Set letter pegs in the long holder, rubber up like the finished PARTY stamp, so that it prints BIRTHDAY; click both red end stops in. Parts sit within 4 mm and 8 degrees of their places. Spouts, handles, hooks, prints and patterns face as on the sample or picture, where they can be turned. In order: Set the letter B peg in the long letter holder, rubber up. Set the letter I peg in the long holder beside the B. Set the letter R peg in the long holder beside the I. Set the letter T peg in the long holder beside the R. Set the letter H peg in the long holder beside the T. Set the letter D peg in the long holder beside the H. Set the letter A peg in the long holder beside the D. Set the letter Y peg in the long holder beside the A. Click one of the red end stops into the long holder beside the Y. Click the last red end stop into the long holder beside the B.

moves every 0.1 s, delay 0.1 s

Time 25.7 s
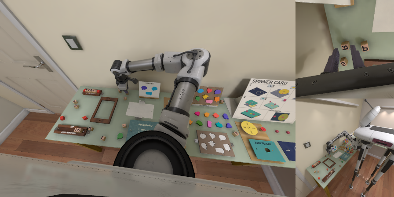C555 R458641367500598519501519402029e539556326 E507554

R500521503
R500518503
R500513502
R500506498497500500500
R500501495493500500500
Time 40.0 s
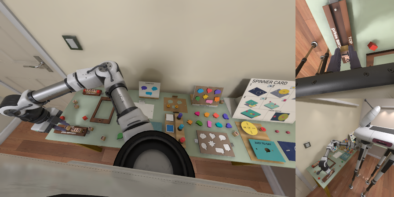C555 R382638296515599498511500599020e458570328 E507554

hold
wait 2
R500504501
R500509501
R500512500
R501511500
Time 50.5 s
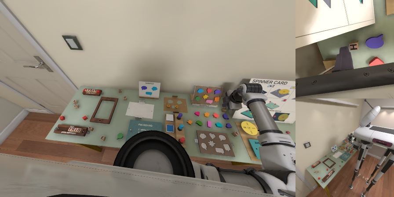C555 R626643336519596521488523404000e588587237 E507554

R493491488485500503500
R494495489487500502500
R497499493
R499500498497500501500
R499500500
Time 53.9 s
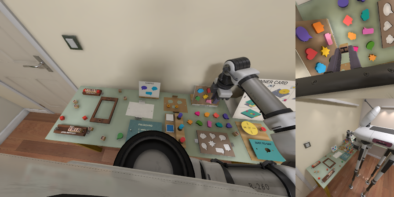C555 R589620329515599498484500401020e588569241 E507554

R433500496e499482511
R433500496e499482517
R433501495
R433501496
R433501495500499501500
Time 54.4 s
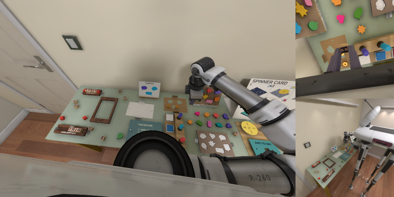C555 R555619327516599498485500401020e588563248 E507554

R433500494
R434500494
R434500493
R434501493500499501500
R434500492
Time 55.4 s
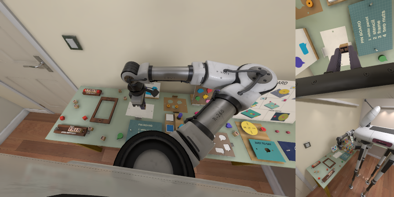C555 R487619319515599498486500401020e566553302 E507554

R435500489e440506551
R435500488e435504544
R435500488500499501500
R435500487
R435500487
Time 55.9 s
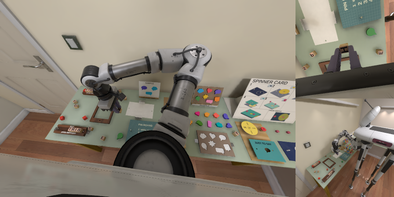C555 R453619313516599498487500401020e533552328 E507554

R435500487
R435500487500499501500
R436500486
R436501485
R436504485
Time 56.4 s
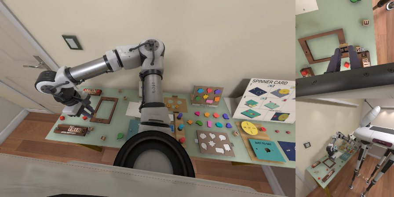C555 R420619306515599498489500401020e497552335 E507554

R436508486
R438514486
R441520487
R452529490
R465534493
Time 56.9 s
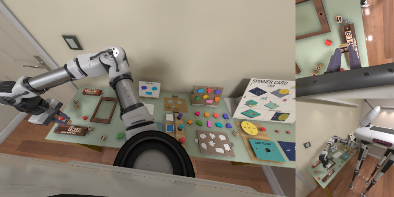C555 R387625299515599498488500401020e464557329 E507554

R481531497500499501500
R492522500
R499511501
hold
hold
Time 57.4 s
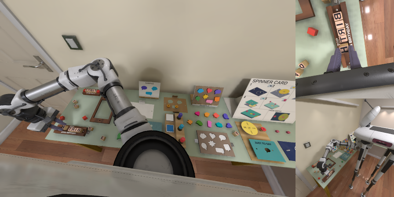C555 R377637296515599498489500401020e454565325 E507554

R500500501
hold
hold
hold
R500504500
R501508499500499500500
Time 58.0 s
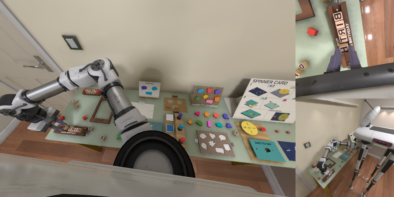C555 R377637297515599498489500401020e454565326 E507554

R501511499
R501511500
R501510501
R501509500
R500509500
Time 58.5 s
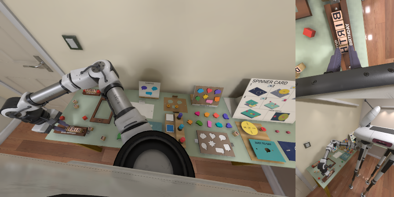C555 R378642296515599498490500400020e454567326 E507554

R500509500
R500506500
R500504500
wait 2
R500502500501500500513
R500500500
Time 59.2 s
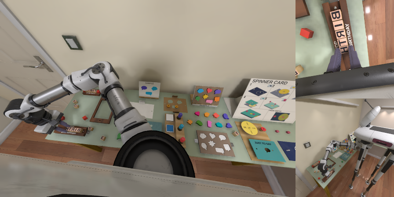C555 R378645296515599498490500400020e453568326 E507554

hold
hold
R500498500
R500496500
R500491500
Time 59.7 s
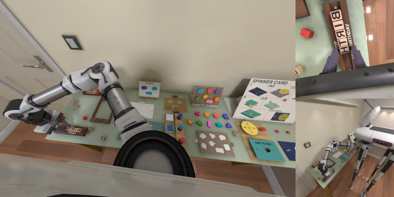C555 R378644296515599499490500400033e453568326 E507554

R500486502500499500500
R499482508500495500500
R498482516500488501500
R497486524499477502500
R496491528499467503500
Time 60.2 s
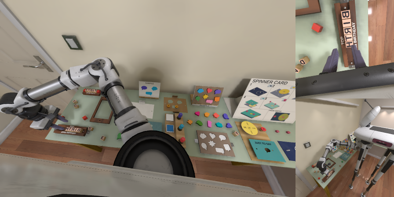C555 R377637301514599501502500400033e455564326 E507554

R496496529499461503500
R496498529499459503500
R496499529498458502500
R495499528498458502500
R495500528497458502500
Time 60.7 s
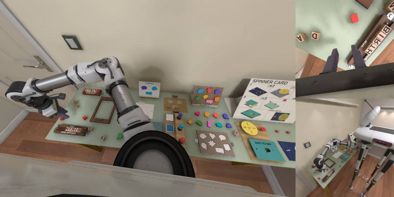C555 R375635316507600505567499425033e460565329 E507554

R496501528497458502500
R496502528497459502500
R496502527497459501500
R496504527497463501500
R497506526497469500500
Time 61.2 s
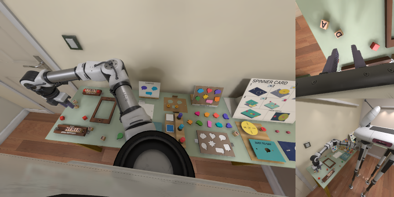C555 R373635330501600502599500489033e463568331 E507554

R498508521498480500500
R498508513500490500500
R499506506500496500500
hold
hold
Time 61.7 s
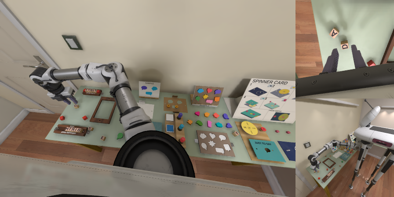C555 R372639338500600500599500515033e462572330 E507554

R500500500
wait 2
R500504500500502500500
R500509500
R500517500500502500500
R500521500
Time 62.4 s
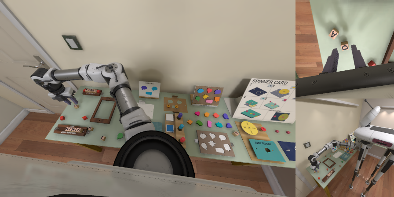C555 R372640338500600500599500513033e462573330 E507554

R500518500
R500512500500500500467
R500506500
R500503500
hold
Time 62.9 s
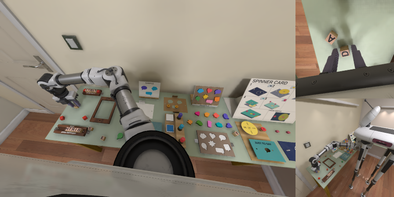C555 R372648338500600500599500512026e461577330 E507554

hold
hold
R500494500
R500485500500499500500
R500474496500496500500
R500468490500490500500
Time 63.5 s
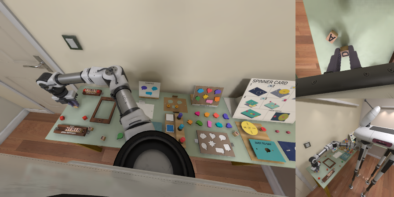C555 R372645338500600500599500513020e462576330 E507554

R500471480500480500500
R501478471500470500500
R501487465500465500500
R501492463500463500500
R501496462499463499500
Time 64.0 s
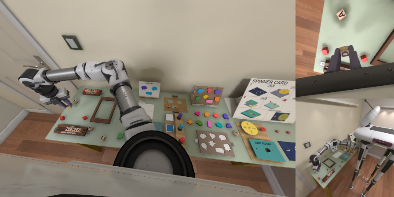C555 R372633327500600501586500550020e463569331 E507554

R501499462499463499500
R501502462500463500500
R501504462500463500500
R501508464500468500500
R501511468499474500500
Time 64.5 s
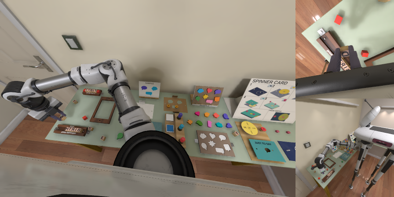C555 R373632307500600501536500593020e461568329 E507554

R500514477499484500500
R500513488500492500500
R500508495
R500503499
hold
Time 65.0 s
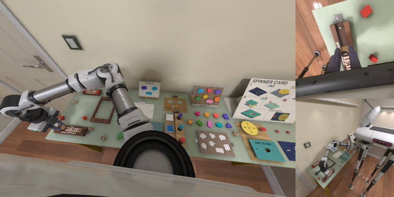C555 R373638297500600500510500599020e458571328 E507554

hold
hold
R500504500
R501508500
R501511500
R501510500
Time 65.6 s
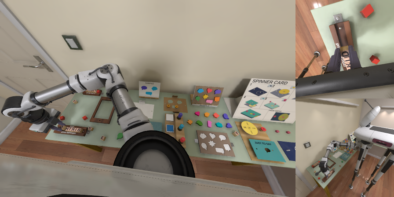C555 R373641297500600500511500599020e458572328 E507554

R501509500
R501509499
R500509500
R500509500
R500507500
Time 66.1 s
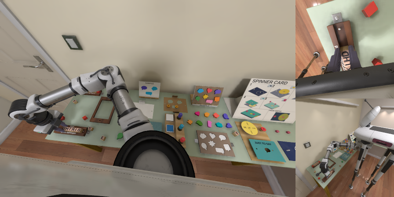C555 R373645297499600500511500599020e458575329 E507554

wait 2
R501503500500500500513
R501501500
hold
R500500500
R500498500
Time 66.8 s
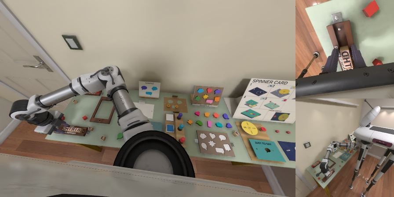C555 R374646297500600500511500599033e458575329 E507554

R500496500
R500491500
R500486502
R498480510500502500500
R497478521500506500500
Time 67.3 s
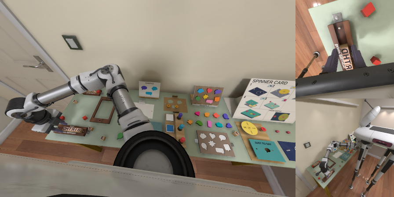C555 R374641297500600500511500599033e458573329 E507554

R495482536500513500500
R494489546500520500500
R492494552500524500500
R492497553500525500500
R492500554500525500500
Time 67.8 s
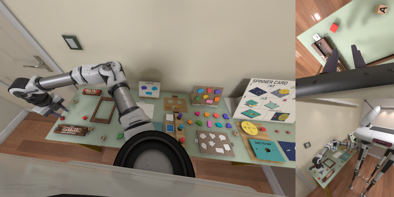C555 R370634319500600500540500592033e461570329 E507554

R493502553500524500500
R493505549501521500500
R494508543501517500500
R495511530500510500500
R497511517
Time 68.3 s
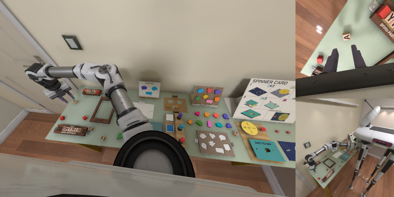C555 R367636344500600500571500571033e457572328 E507554

R499507507
R500503502501500500500
hold
hold
hold
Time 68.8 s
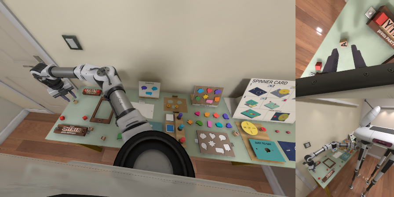C555 R367639346500600500572500570033e455574327 E507554

hold
R499503499
R499509499
R499516500
R500520500
R500518500
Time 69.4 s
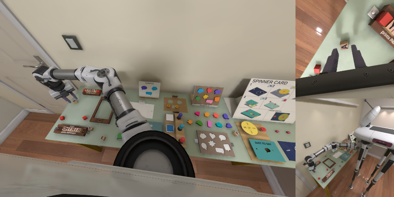C555 R366643346500600500572500570033e454576327 E507554

R500512500500500500467
R500506500
R500503500
hold
hold
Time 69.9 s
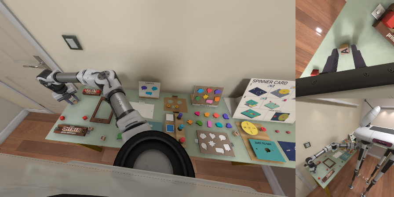C555 R366648346500600500572500570026e454579326 E507554

hold
hold
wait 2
R500492500
R500484500500501500500
R500474496500505500500
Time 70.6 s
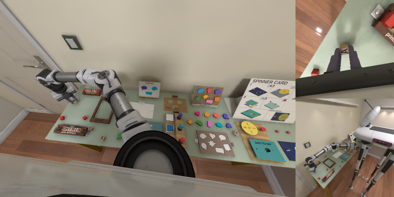C555 R366646346500600500572500570020e454578326 E507554

R501471491500512500500
R501473484500523500500
R501480478500534500500
R501486474500540500500
R502491473500542500500e504494502
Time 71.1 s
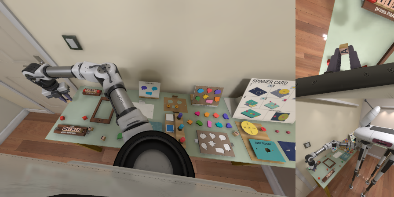C555 R367634339500600500593500537020e456571327 E507554

R501494473500542500500e504496501
R501497473500542500500e503498501
R501498473500543500500e500496500
R501499473500543500500
R501500472500543500500
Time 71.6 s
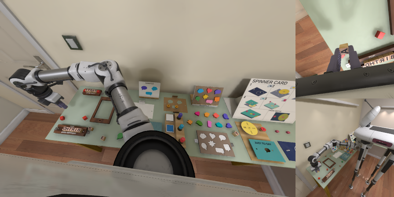C555 R367631325500600500593500463020e458568328 E507554

R501500472500543500500
R502501473500543500500
R502502473500542500500
R501503473500542501500
R501504472500542501500
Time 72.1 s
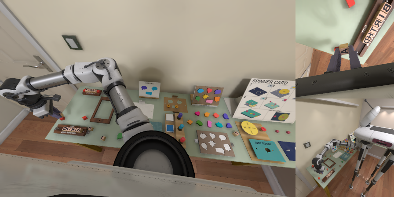C555 R368632310500600500542500409020e457565327 E507554

R501508472500538500500
R501511473500531500500
R501514480500519500500
R501513489500509500500
R500509496
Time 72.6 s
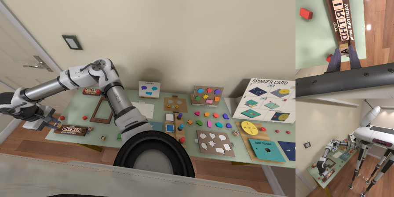C555 R369637298500600500491500400020e454565326 E507554

R500503499500501500500
hold
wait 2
R501502500
R502505500
R502509500
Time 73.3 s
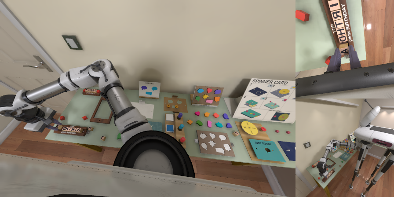C555 R369639297500600500490500401020e454566326 E507554

R501511500
R501509500
R501507500
R501506500
R501508500
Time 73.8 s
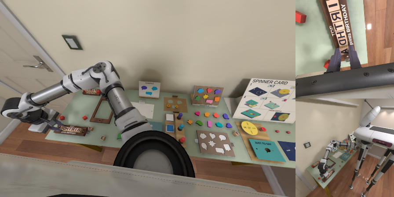C555 R369643297499600500490500401020e454568326 E507554

R501509500
R501510500
R501508500
hold
hold
